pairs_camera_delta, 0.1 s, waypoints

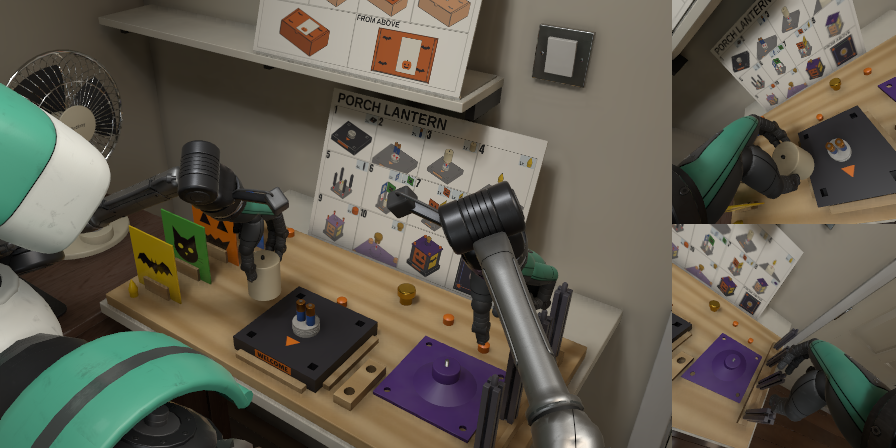R 188 116 795, 0 86 51, 64 -39 66, 40, tips 15 19 124, 24 74 125, 6 74 125, -10 40 66, -22 39 60. L -110 58 1017, 1 86 51, -44 46 -77, 44, tips 15 -15 124, 24 -74 125, 6 -74 125, -10 -41 57, -22 -41 51. Base. Camera 1556, 0 -86 -52

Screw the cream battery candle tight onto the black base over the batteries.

R: position x=+0 y=+0 z=+0 rotation rx=+0.2 ry=-0.3 rz=-0.2 grip=-1 thumb thumb_x=+0 thumb_y=+0 thumb_z=+0 index index_x=+0 index_y=+0 index_z=+0 middle middle_x=+0 middle_y=+0 middle_z=+0 ring ring_x=+0 ring_y=+0 ring_z=+0 little little_x=+0 little_y=+0 little_z=+0 | L: position x=+43 y=-9 z=-32 rotation rx=+0.0 ry=-14.6 rz=-8.3 grip=-14 thumb thumb_x=+1 thumb_y=-18 thumb_z=-3 index index_x=-1 index_y=+9 index_z=-1 middle middle_x=+0 middle_y=+9 middle_z=-2 ring ring_x=-1 ring_y=-1 ring_z=-1 little little_x=+0 little_y=+0 little_z=-1 | base forward=+0 left=+0 turn_left=+0.0
